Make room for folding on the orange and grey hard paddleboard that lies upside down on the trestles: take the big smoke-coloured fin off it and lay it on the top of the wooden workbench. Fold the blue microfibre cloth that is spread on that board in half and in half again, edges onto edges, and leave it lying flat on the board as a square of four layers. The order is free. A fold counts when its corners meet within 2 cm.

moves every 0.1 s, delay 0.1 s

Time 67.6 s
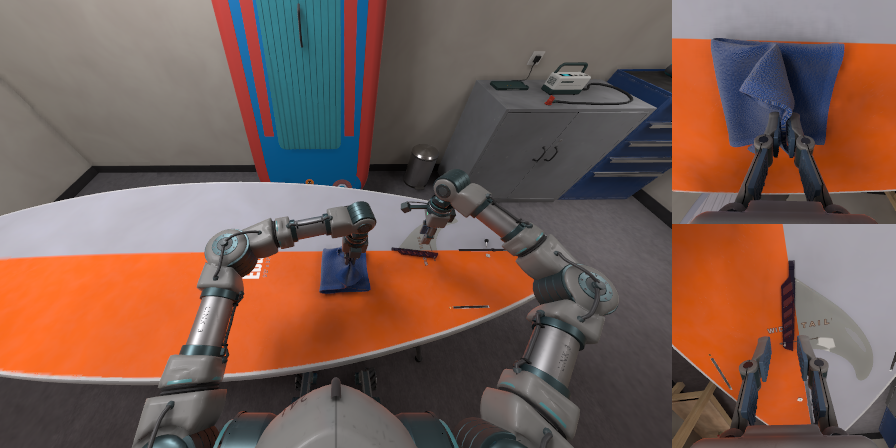C551 R576651358500600499514501599030e618607291 L515666342491600500600509499007e441611315 E500551

L520519499500500503500
L512515499500500502500
L506509498501500502500
L502503498
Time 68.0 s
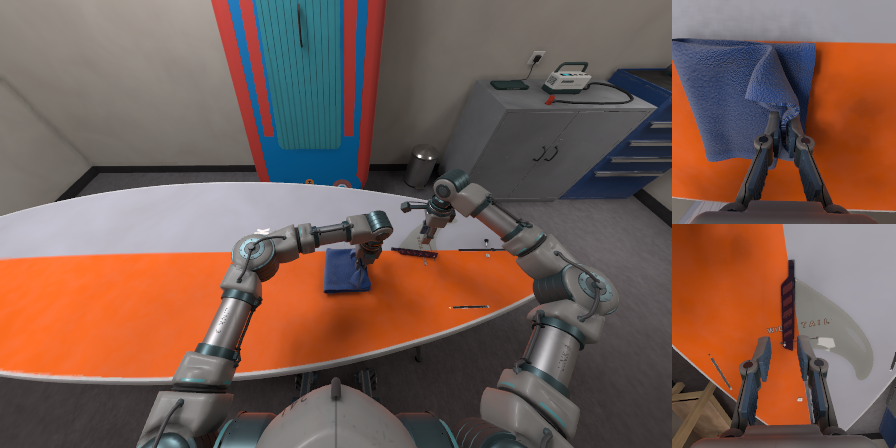C551 R575651358500600499514501599030e617607291 L522674342486599500599514498007e453615314 E500551

hold
L499499499
hold
L499499499500500500505
hold
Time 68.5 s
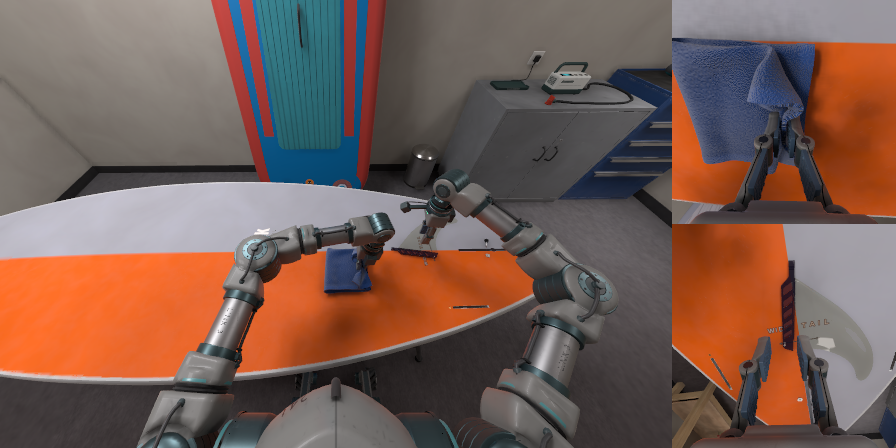C551 R575651358500600499514501599030e617607291 L523675342486599500599514498007e455616314 E500551

L501498498500500500514
L503498499
L504498499500500500515
L505498499
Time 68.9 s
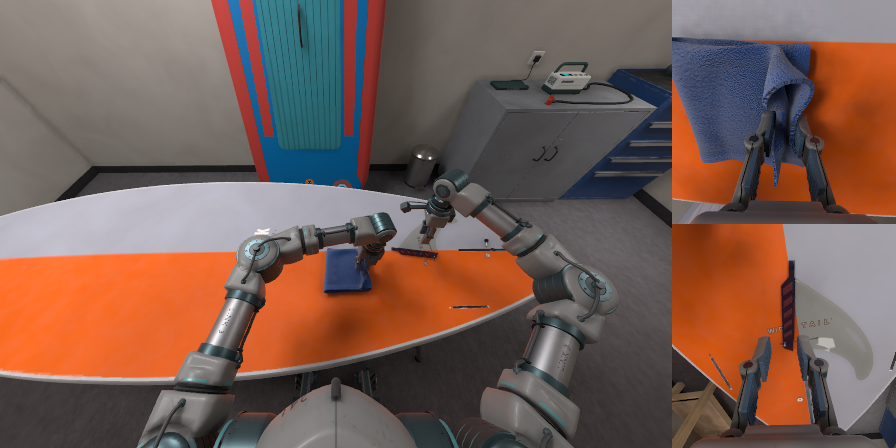C551 R575651358500600499514501599030e617607291 L524675342486599500599514498025e456616314 E500551

L505497499500500499518
L505496499
L505493500500500499507
L504487502500500498500
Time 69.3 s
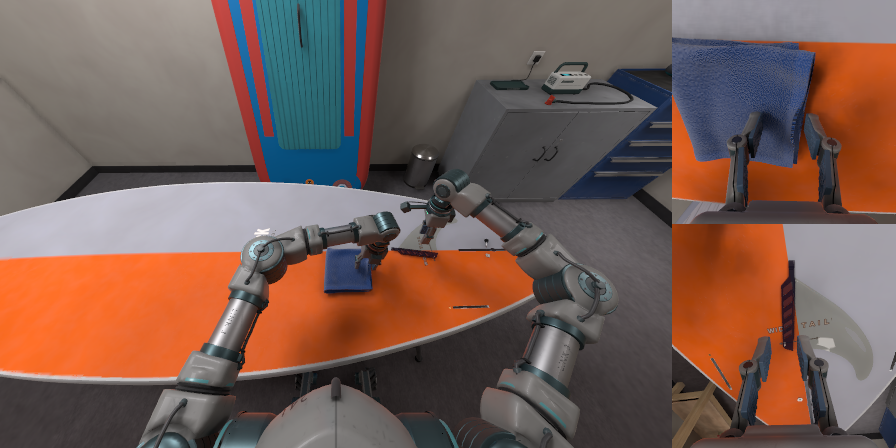C551 R575651358500600499514501599030e617607291 L527674343486599500599514498050e459616314 E500551

L502481503501500496500
L501476505501500495500
L500476505500500496500
L500481504500499497500
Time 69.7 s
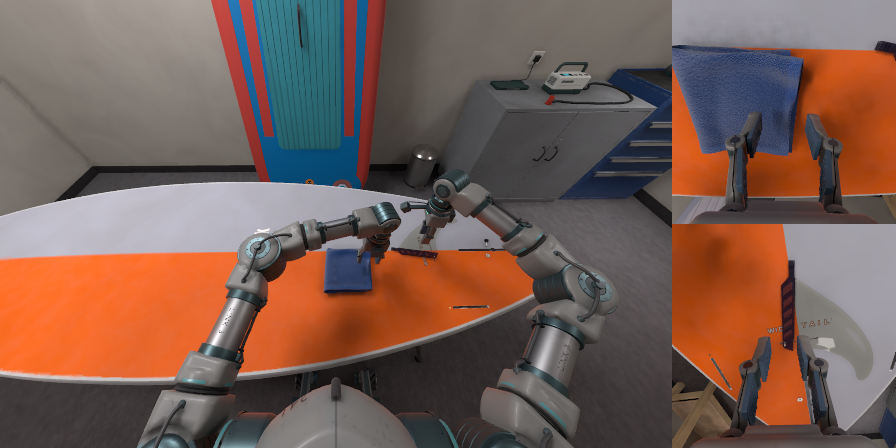C551 R575651358500600499514501599030e617607291 L528666345492600500600508498051e458613314 E500551

L500487502500500497500
L499493501
hold
hold
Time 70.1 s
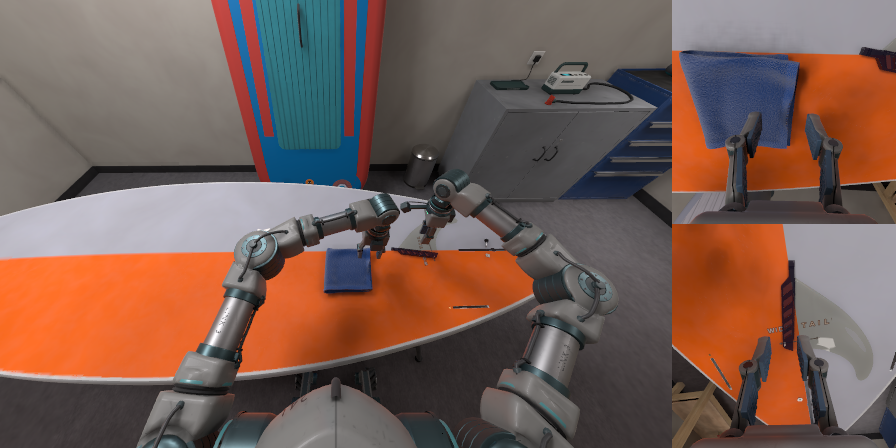C551 R575651358500600499514501599030e617607291 L529661346495600500600505498050e457611314 E500551

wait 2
L494503506
L487507515e498502500
L480512525500499499500
L478516530
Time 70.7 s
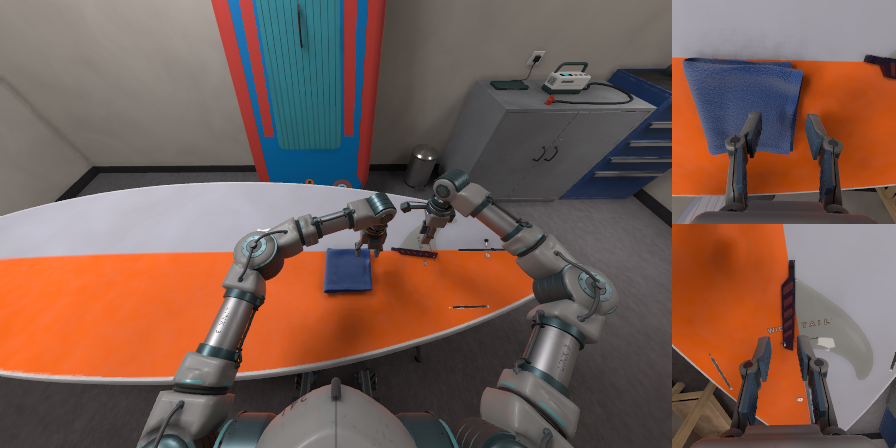C551 R575651358500600500514500599030e617607291 L526664350495600500600505498050e456611314 E500551

L483519522
L490519511
L496517503
R499498498 L498513499
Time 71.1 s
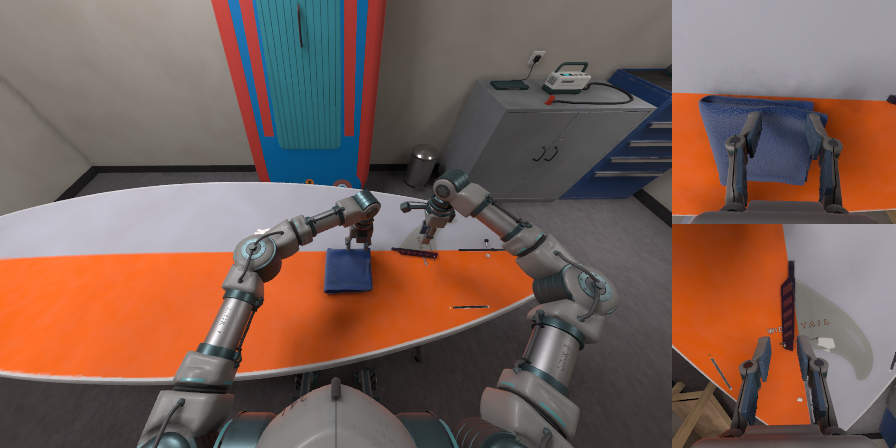C551 R575651358500600499514501599030e617607291 L519672359496600499600504499050e455616314 E500551

L499507498
L499500499
R497500499 L497490499
R494503500 L494480498
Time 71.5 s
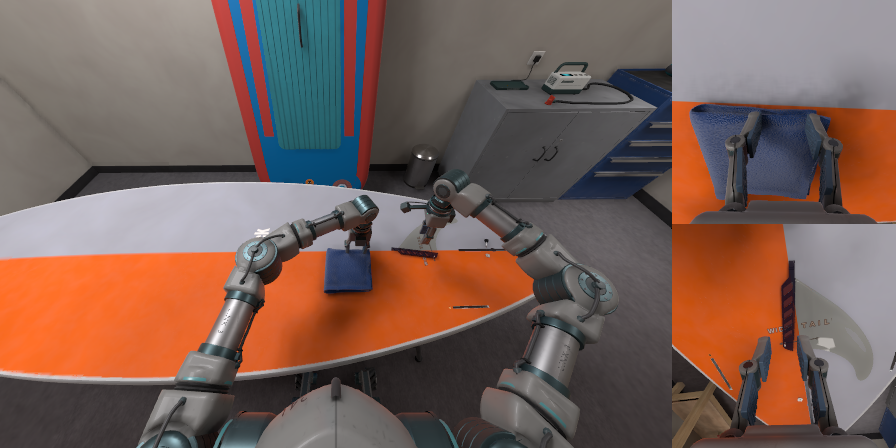C551 R575651358500600500514501599030e617607291 L519676360496600500600504499050e455618314 E500551

R491506501 L488472495500500499500
R489507502 L481470490e480483502
R488508502 L471475482
R487510502 L463481474
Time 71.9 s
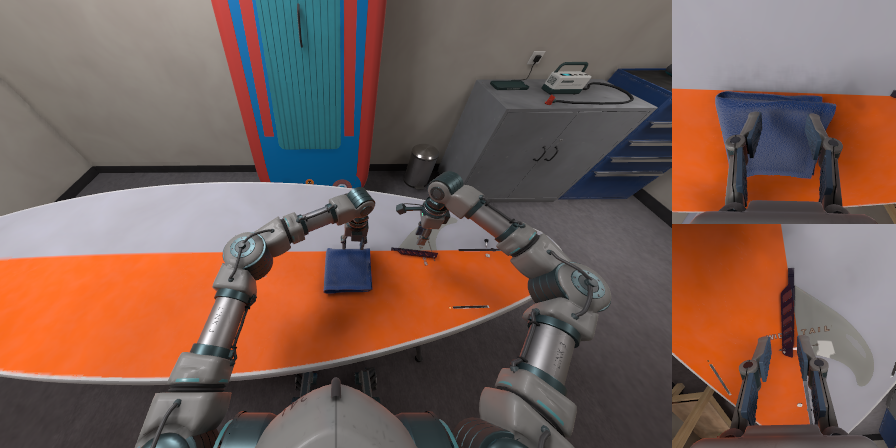C551 R572654359500600499514501599030e615608293 L515666358497600500600503499050e447612315 E500551

R486511502501499500500 L459484471499500499500
R486510503 L459485470
R486510503 L459485470499500499500
R487511502 L459485470e457494488
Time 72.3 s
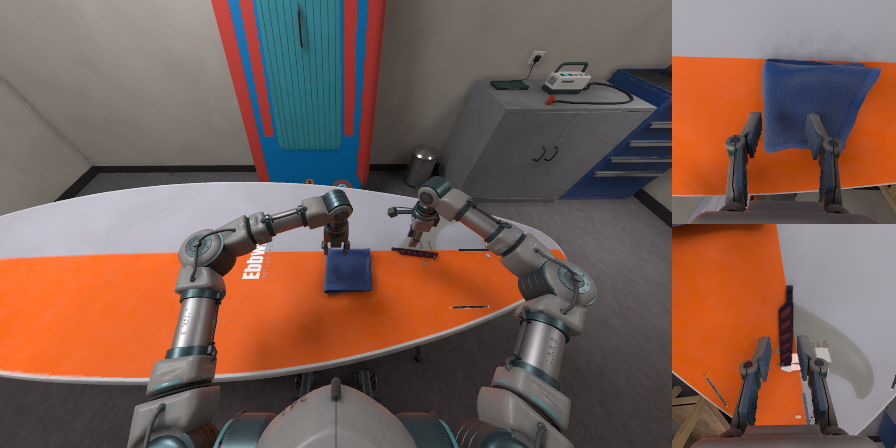C551 R567659361500600500513500599030e613611296 L498659346498600501600502499050e426609313 E500551

R487511502 L458485469e457494485
R487510503500499500500 L459485469499500500500e459496483
R488511503 L459486470e459497480
R489511502 L459487470499500500500e461498478
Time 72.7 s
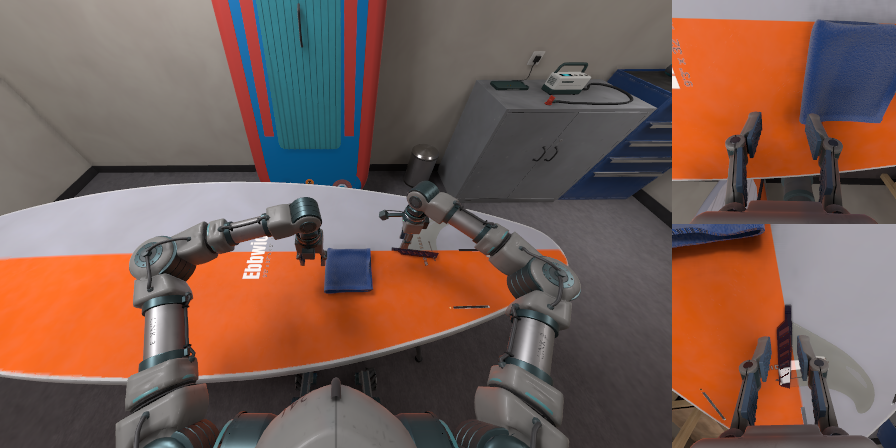C551 R561664362500600500513500599030e610613299 L481652334499600501600501499050e406607306 E500551

R492509501501500500500 L459490470e461498475
R496510499 L458493469
R498509499 L458493470
R499509499 L458494469
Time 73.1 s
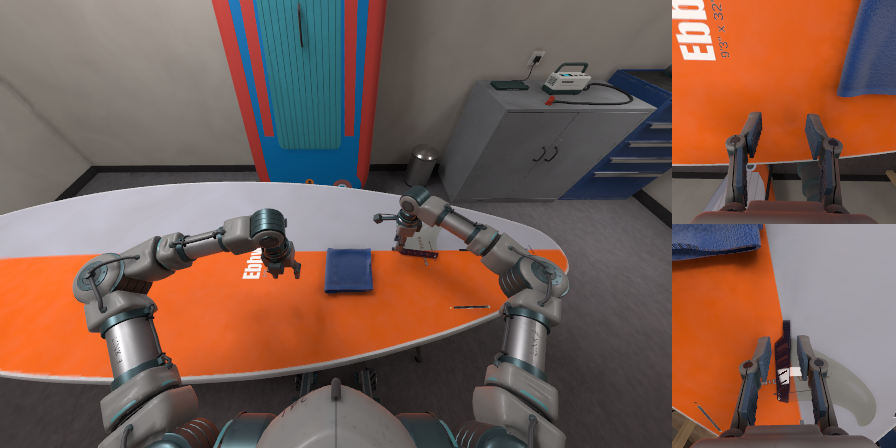C551 R558670363500600500513500599030e608615300 L463648321500600501600500499050e388605294 E500551

R500510499 L458494469
R500509499 L460492470499500500500
R500507499 L468492476
R500505499 L477494483
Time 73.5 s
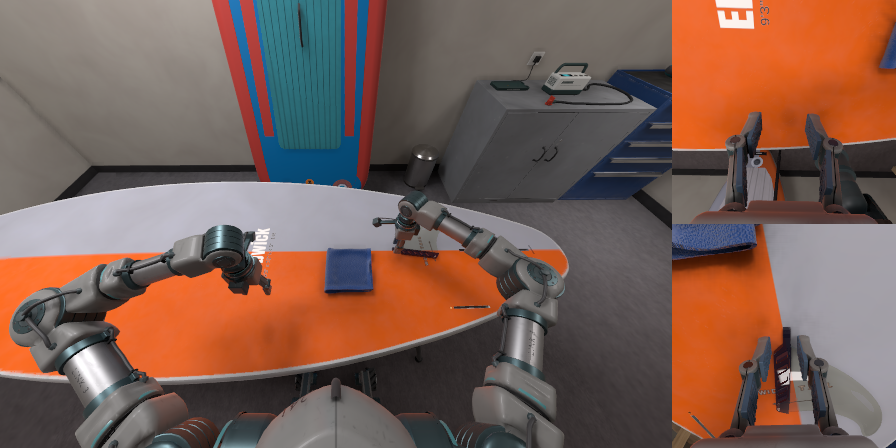C551 R558675363500600500513500599030e608618300 L445645308500600501600500499050e373607277 E500551

L489496491
R501500499 L497498497
hold
hold
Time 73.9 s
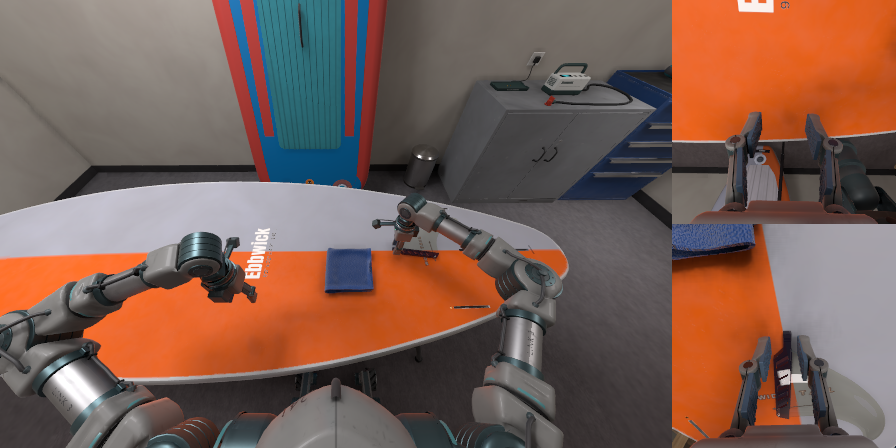C551 R559676364500600500513500599030e608618301 L439644304500600501600500499050e369608271 E500551

L501498499
hold
L502498499
R501498499 L502498499
L502498499
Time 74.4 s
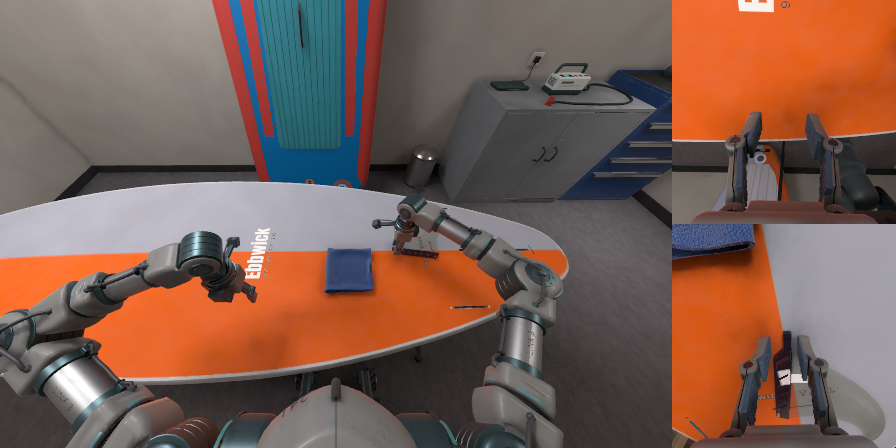C551 R559676364500600500513500599030e608618300 L439644304500600500600500499050e369608271 E500551

hold
hold
hold
R501500499
R502503500
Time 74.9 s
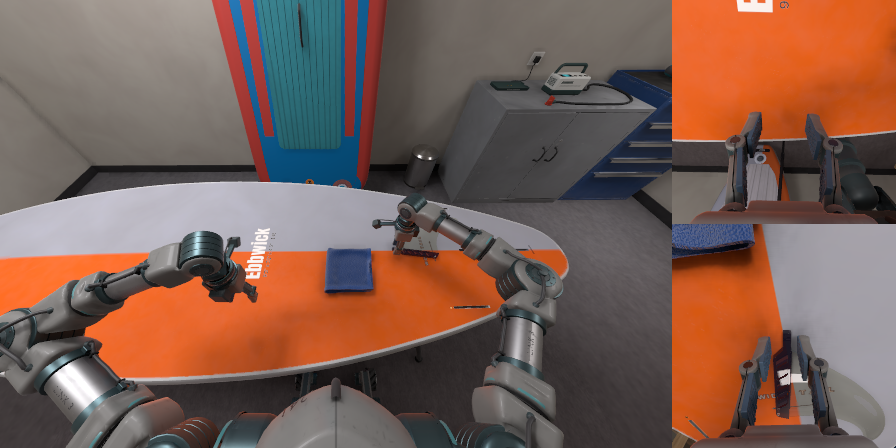C551 R559676364500600500513500599030e608618300 L440644304500600500600500499050e369608271 E500551

R502504501
R501502500
R501500499500499500470
hold
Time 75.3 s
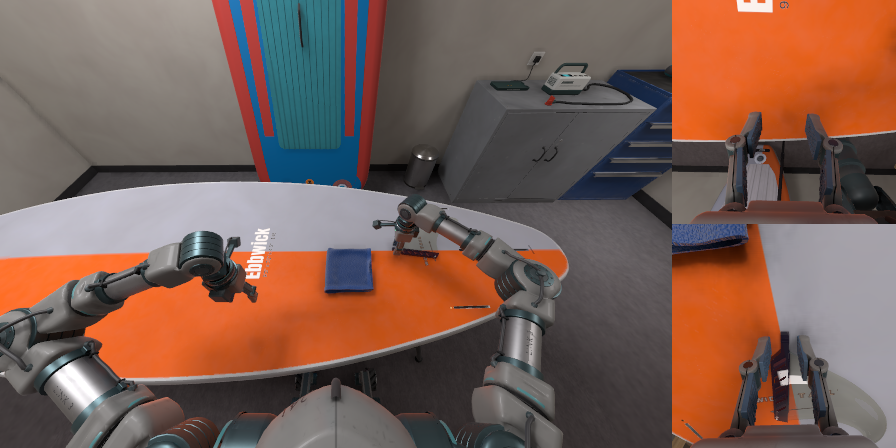C551 R559678364500600500513500599030e608619300 L440644304500600500600500499050e369608271 E500551

hold
hold
R500499499
hold
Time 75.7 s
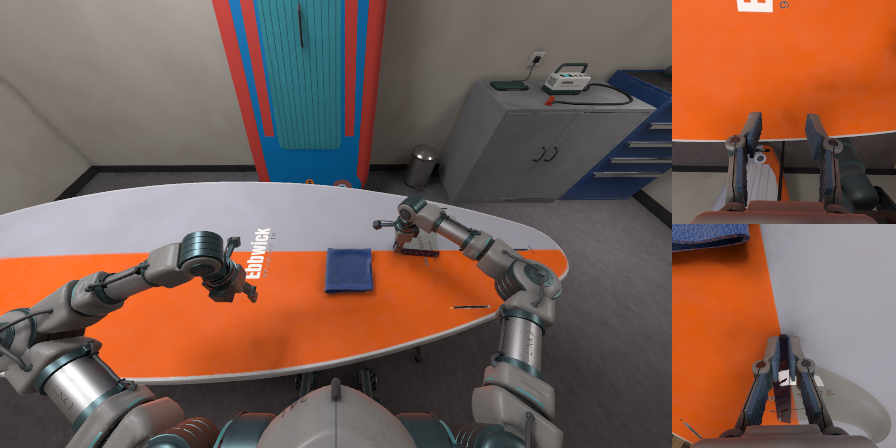C551 R559678364500600500512500599009e608619301 L440644304500600500600500499050e369608271 E500551

R500500499
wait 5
R500499499
hold
hold
R500496499
R500491498500501501500
R501481495501501504500
R502471491501501507500
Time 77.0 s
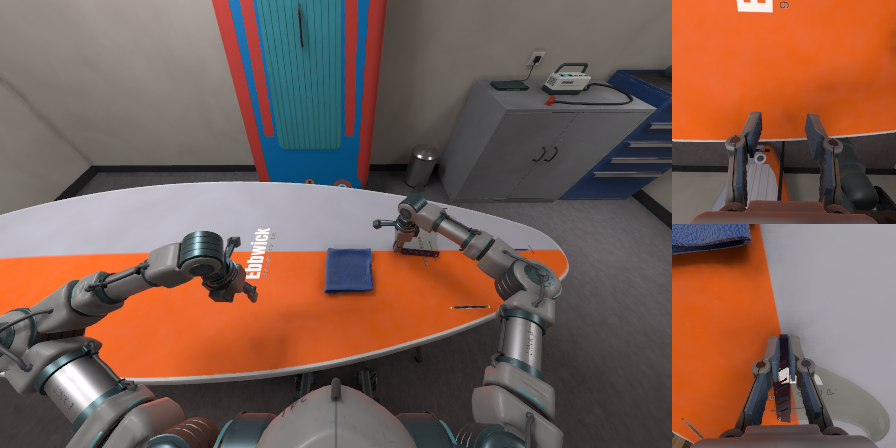C551 R559677364499600500512500599009e608619300 L440644304500600500600500499050e369608271 E500551

R503462486501500511500
R502456483502500515500
R503454482502500517500
R503454481502500517500e522492478
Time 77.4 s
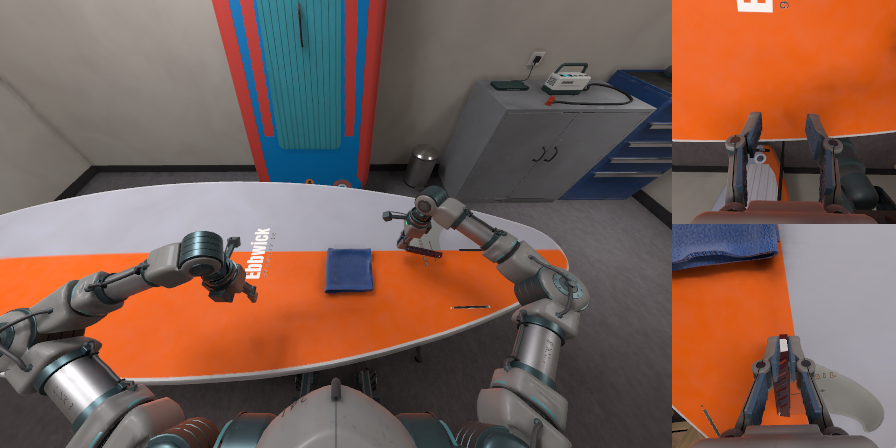C551 R560662359483598503513500599009e617616293 L440644304500600500600500499050e369608271 E500551

R502454480502500517500e520492478
R502453479502500517500e517494480
R502453477501500516500e515495481
R502453475501500515500e514496481
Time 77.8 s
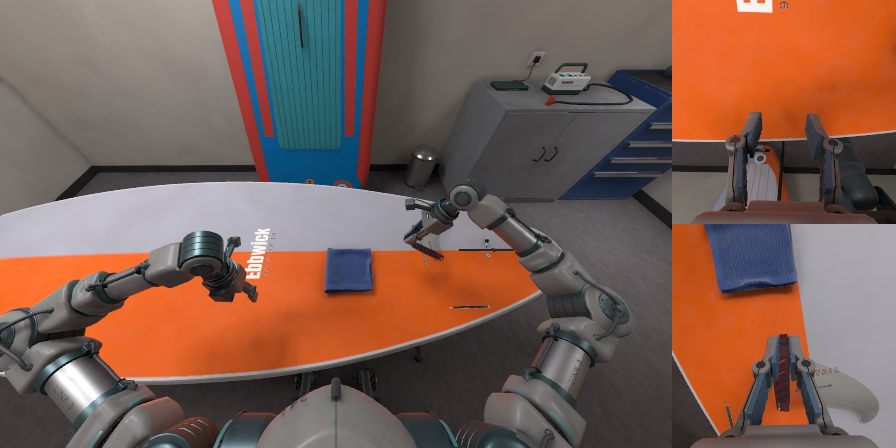C551 R560642351458591506513499599009e627613283 L440644304500600500600500499050e369608271 E500551

R502453475502500515500e514496479
R501453474502500516500
R501455475502499515500
R501459477501499513500
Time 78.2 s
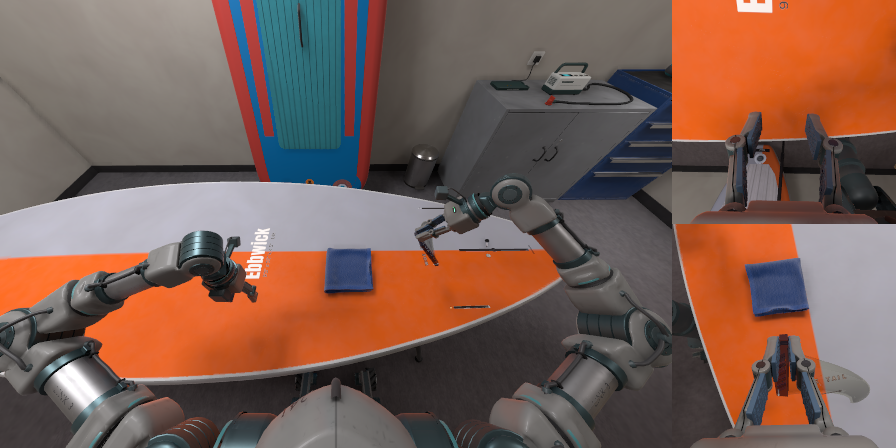C551 R561622340438578509514500599009e633611273 L439644304500600500600500499050e369608271 E500551

R501469484501500510500
R500479489501500507500
R499489494
hold
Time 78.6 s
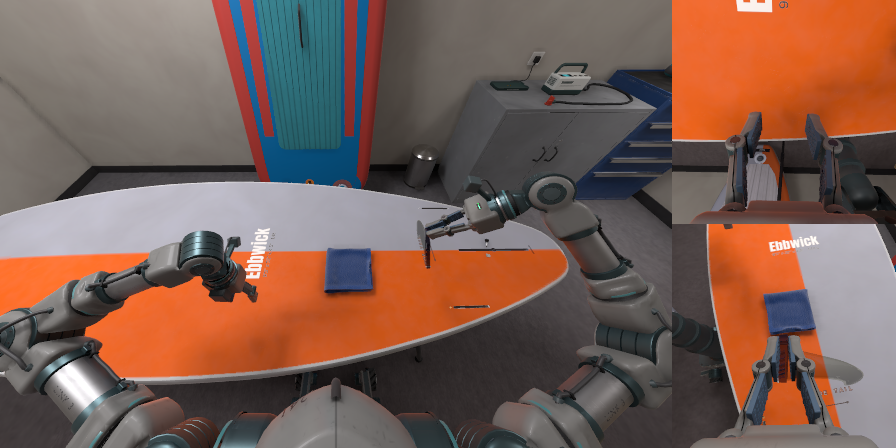C551 R562609333427567510513500599009e636611267 L439644304500600500600500499050e368608272 E500551

R499498499
hold
hold
hold
R499498499
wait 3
R499498498 B498496498
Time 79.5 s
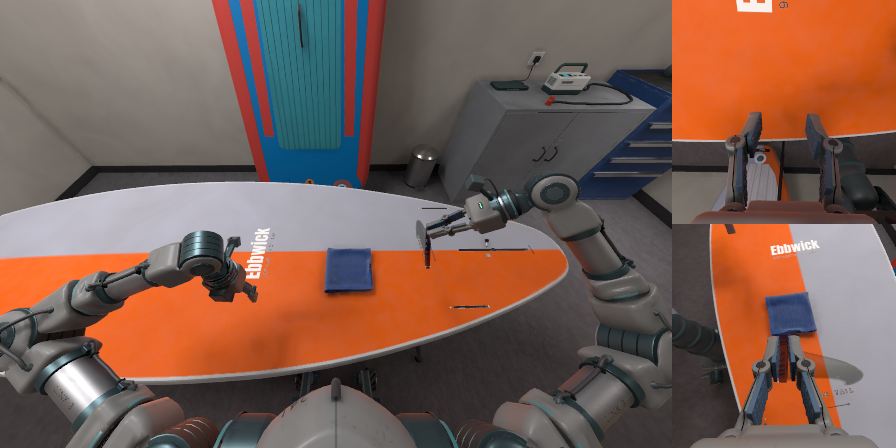C551 R562608332426567509513500599009e636611267 L439644304500600500600500499050e369608272 E500551

B494489495
B490480492
B486472489
L507496498500500501500 B482465486
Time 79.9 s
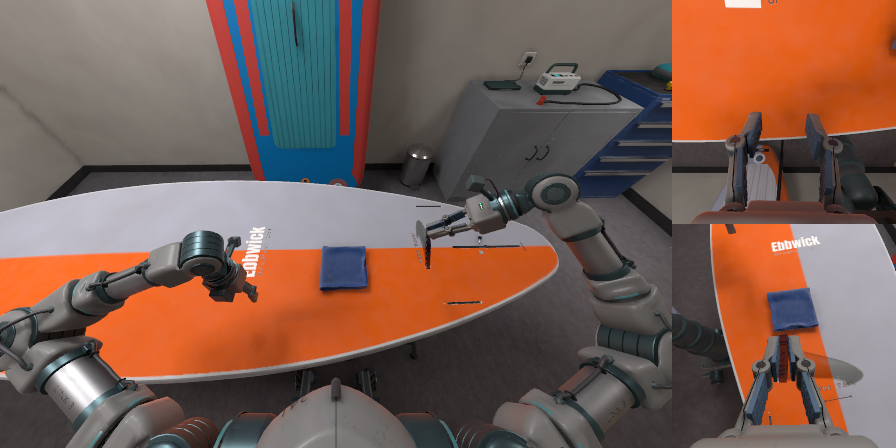C551 R563608332427568509513500599009e638611268 L441644304501600500600499499050e370608272 E500551

B478460483
B475455480
B472450478
B470446476
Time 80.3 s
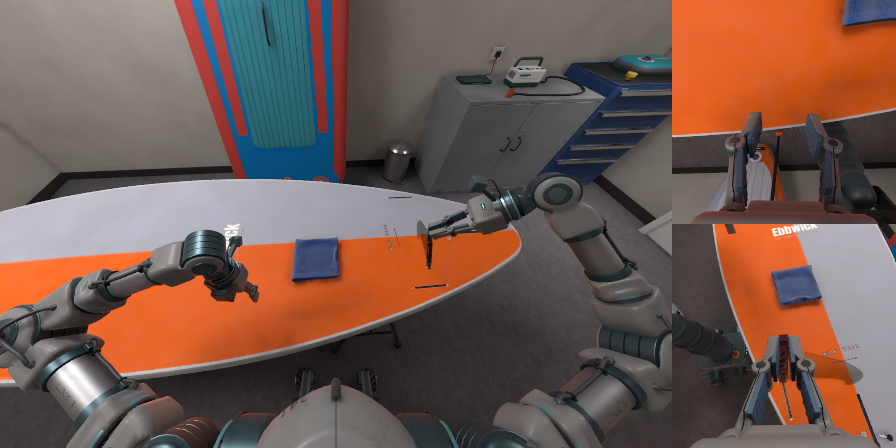C551 R563608332426567509513501599009e635611268 L441644304500600500600500499050e368607273 E500551

B468443475
B467441474
B467441474
B467441474
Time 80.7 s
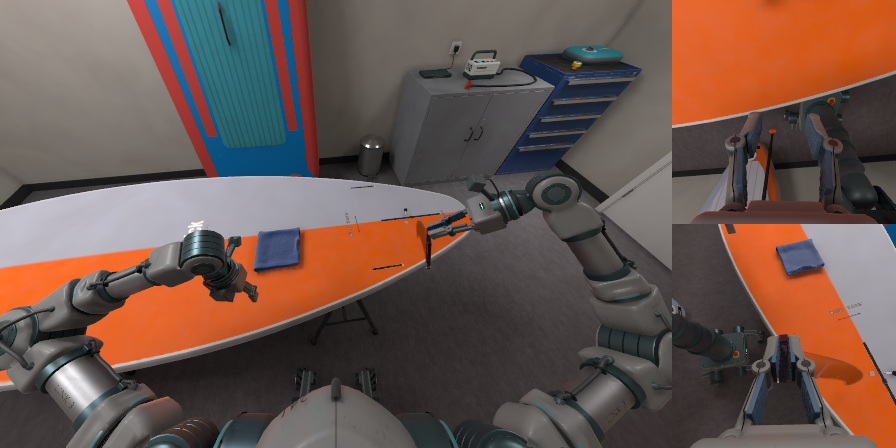C551 R562608332426567509513500599009e633611270 L440644304500600500600500499050e365608272 E500551

B467442475
B469444476
R498498499 B470446476
B473451478
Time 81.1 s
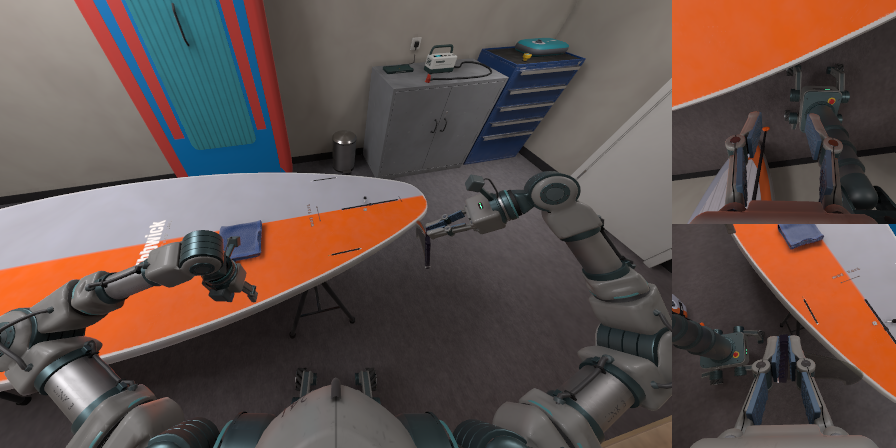C551 R561608332426567509513500599009e633611270 L439644304500600500600500499050e365608272 E500551

B476457481
B480463484
B484469487
B487476489
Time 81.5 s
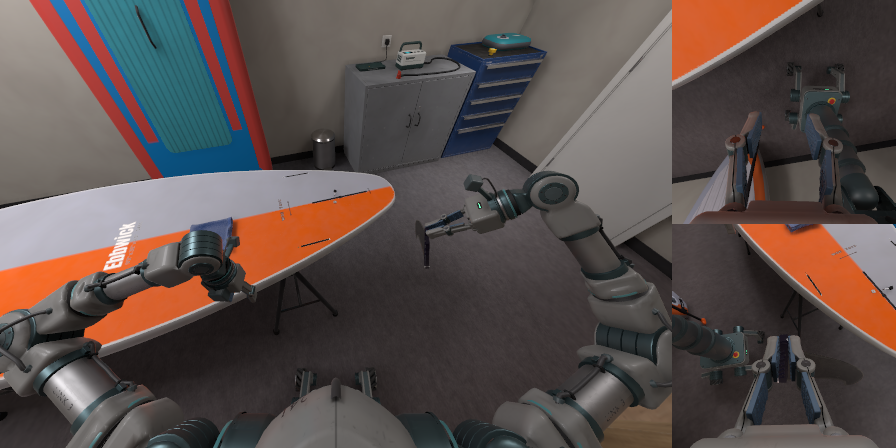C551 R560608332426567510513500599009e632611269 L438644304499600500600501499050e364608272 E500551

B491484492
B496492496
B500496499
B504496498
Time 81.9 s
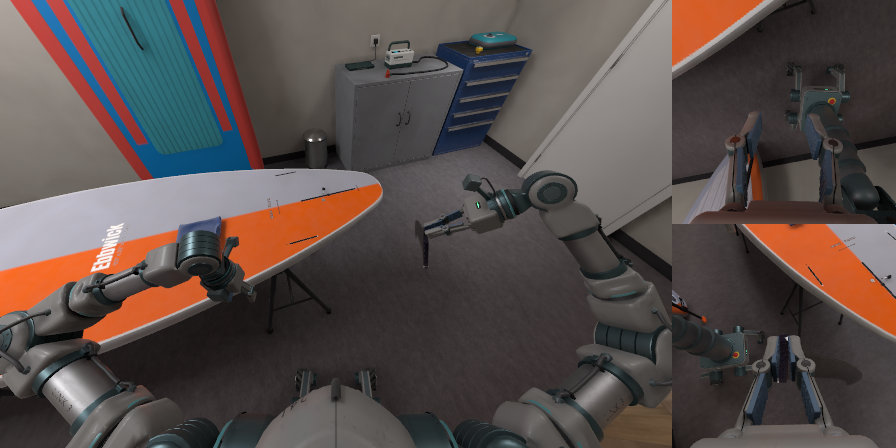C551 R559608332426567510513500599009e633611268 L437644304499600500600501499050e365608271 E500551

B509491495
B514485493
B518480491
B522475488
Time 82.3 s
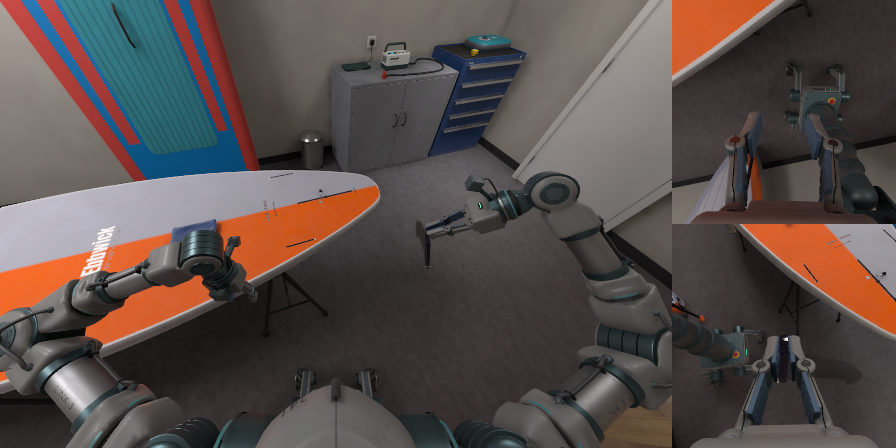C551 R562608332427568510513500599009e638611267 L441644304500600500600500499050e370608271 E500551

B526471485
B530468483
B533465481
B536461479
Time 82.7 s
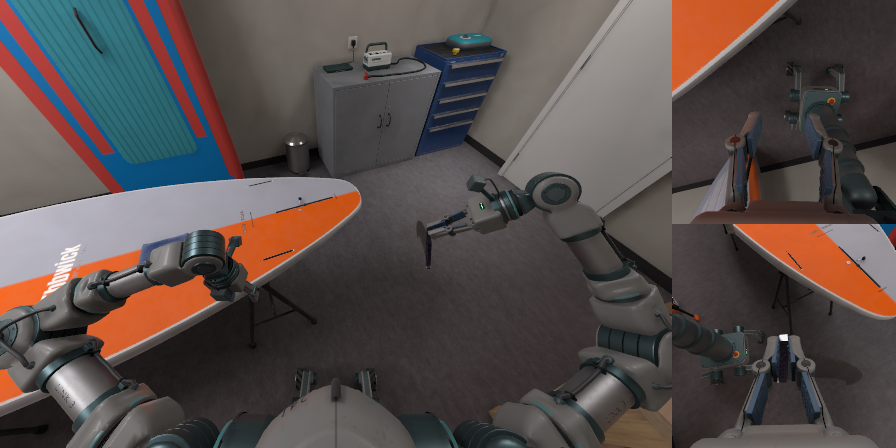C551 R563608332426567509513500599009e636611266 L440644304500600500600500499050e368608270 E500551

B539458478
B541455476
B543452475
B546449474
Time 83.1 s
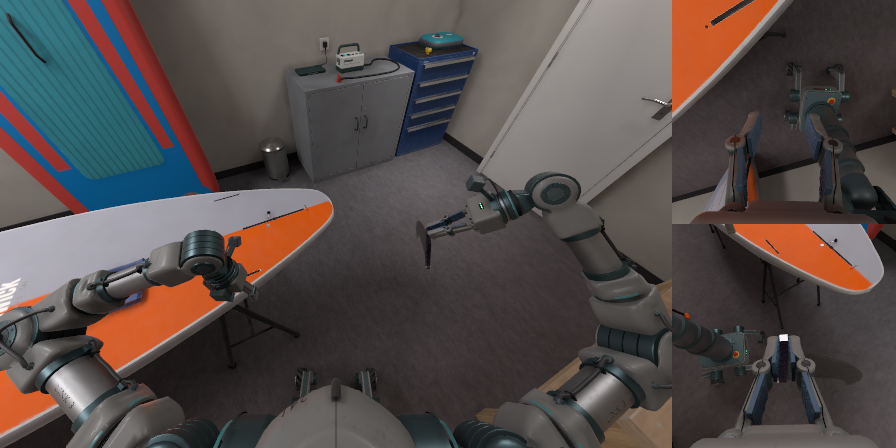C551 R562608332427567509513500599009e635611266 L440644304500600500600500499050e367608268 E500551

B547448473
B547448473
B547448473
B547448473
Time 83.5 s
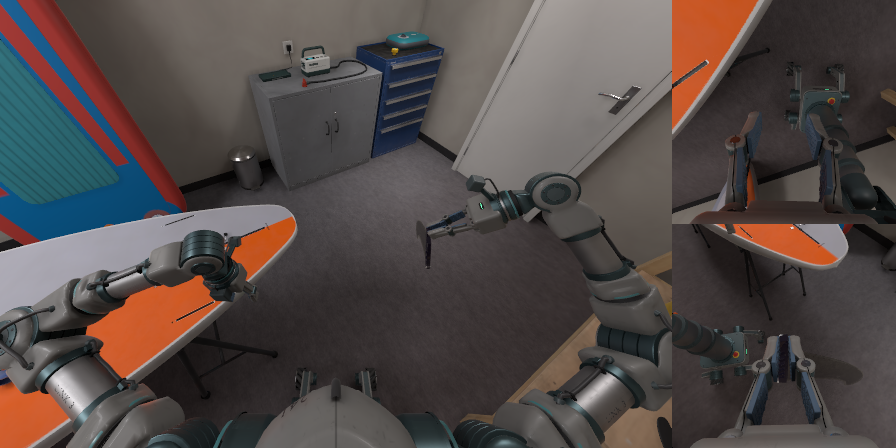C551 R562608332426567509513501599009e634611265 L440644304500600500600500499050e366608268 E500551

B548447472
B546448473
B545450474
B544452475
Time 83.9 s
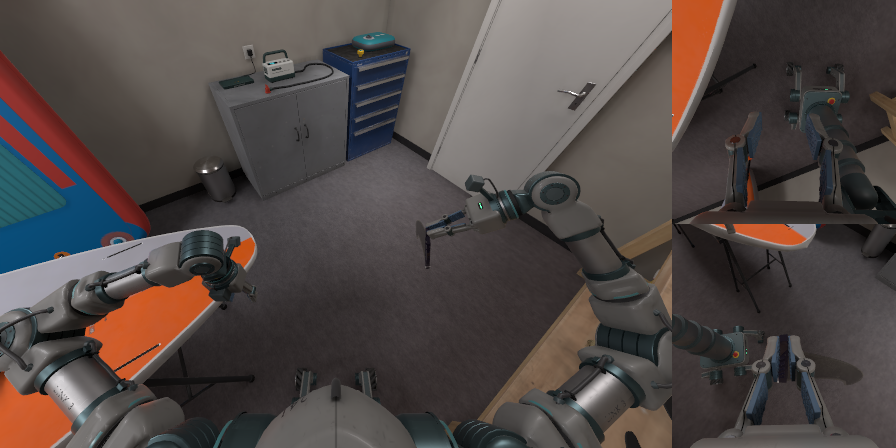C551 R561608332426567509513501599009e634611265 L439644304500600500600500499050e366608267 E500551

B541454476
B539457478
B537460479
B533464481
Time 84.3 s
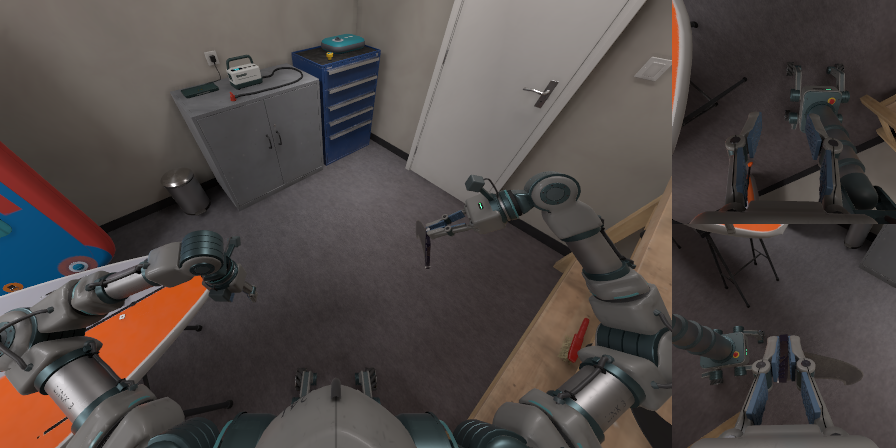C551 R561608332426567509513500599009e633611266 L439644304499600500600501499050e365608268 E500551

B529468483
B526472485
B522476487
B518481490
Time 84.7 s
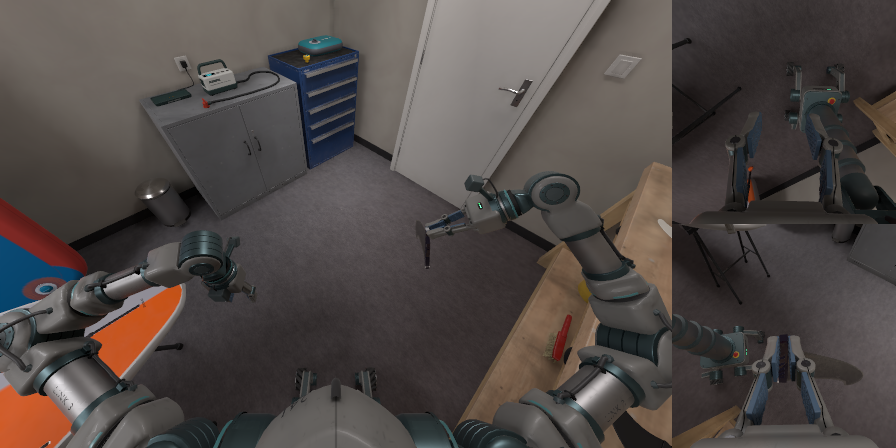C551 R561608332426567509513500599009e634611266 L439644304499600500600501499050e366608269 E500551

B514485492
B509490495
B504495498
B503499498
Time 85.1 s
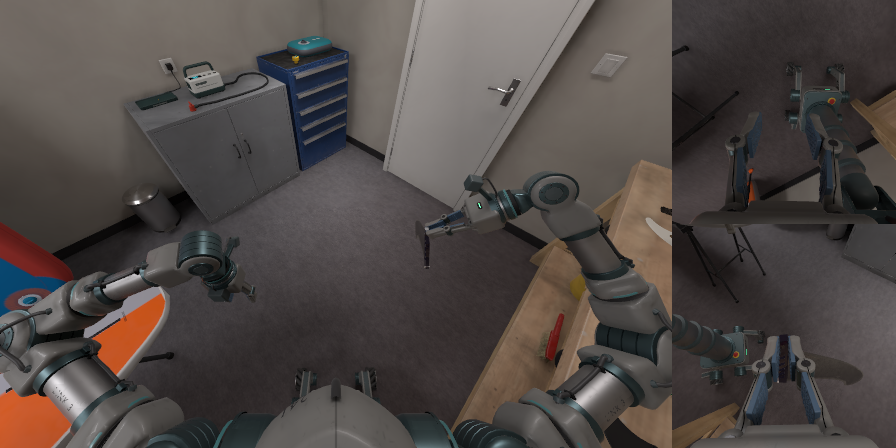C551 R560608332426567509513501599009e634611266 L438644304499600500600501499050e366608270 E500551

B506500493
B513499487
B520497481
B526496474
